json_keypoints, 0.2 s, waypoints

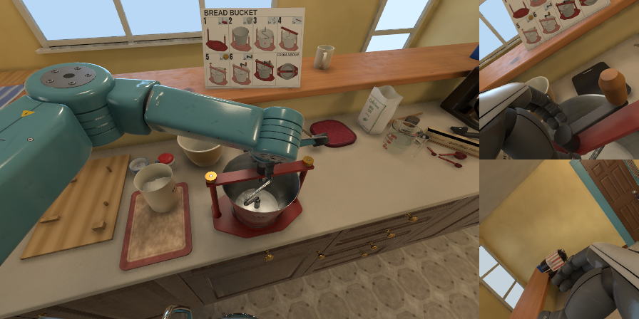R 506 -446 530, 99 0 -14, 0 -100 0, 40, tips 15 19 124, 21 74 125, 4 74 125. L 455 -25 222, 8 -15 -99, -89 -46 0, 45, tips 15 -17 124, 24 -77 125, 7 -77 125. Base. Head 5 46. Camera 113 7 591, 70 6 -72, 8 -100 0
{"right": {"points": [387.1, -446.6, 546.8, 505.9, -416.3, 529.9, 506.0, -476.6, 530.0], "thumb": [15.3, 19.1, 123.9], "index": [20.8, 74.5, 125.5], "middle": [3.8, 74.3, 125.1]}, "left": {"points": [445.4, -7.5, 340.5, 426.3, -40.0, 222.1, 483.9, -9.9, 222.3], "thumb": [15.2, -17.1, 124.1], "index": [24.3, -77.0, 125.4], "middle": [6.7, -77.2, 124.8]}, "base": [0.0, 0.0, 0.000], "head": [0.081, 0.799]}

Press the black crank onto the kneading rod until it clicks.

{"right": {"points": [387.0, -446.6, 546.9, 505.8, -416.3, 530.0, 505.9, -476.6, 530.1], "thumb": [15.3, 20.0, 123.9], "index": [20.8, 74.3, 125.4], "middle": [3.8, 74.7, 125.2]}, "left": {"points": [447.1, -9.9, 354.4, 416.7, -43.8, 235.4, 492.8, -5.2, 235.6], "thumb": [15.2, -7.1, 124.1], "index": [24.3, -87.2, 125.4], "middle": [6.7, -87.4, 124.8]}}
